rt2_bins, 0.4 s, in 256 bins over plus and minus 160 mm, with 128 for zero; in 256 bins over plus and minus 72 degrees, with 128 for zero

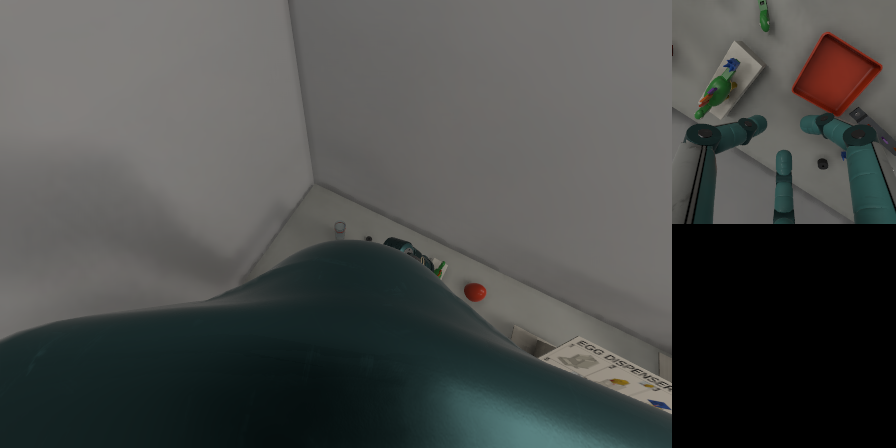R 318 -214 152, 11 -11 -99, 21 97 -8, 41, tips 0 -29 152, 25 14 152, -25 14 152. Base. Camera 89 9 962, 42 6 -91, 15 -99 0

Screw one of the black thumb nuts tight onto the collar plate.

0 189 182 111 129 136 185 183 128 128 128 128 128 128 128 128 128 128 128 128
